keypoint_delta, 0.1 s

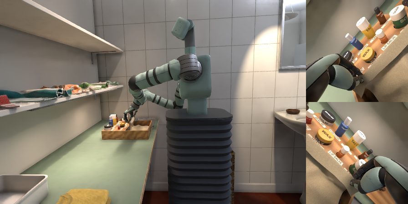R -172 320 1533, 1 100 0, -100 1 8, 0, tips 13 37 102, 16 48 105, 4 47 104. L -186 322 1345, 1 100 0, 100 -1 -10, 0, tips 13 -39 102, 17 -48 105, 3 -45 104. Base. Camera 438, -1 14 99, 100 4 0

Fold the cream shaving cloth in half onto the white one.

R505512500503501500503501500t503526485i501481491m500491496 L503512500505500499505500499t504475486i500520490m501508496
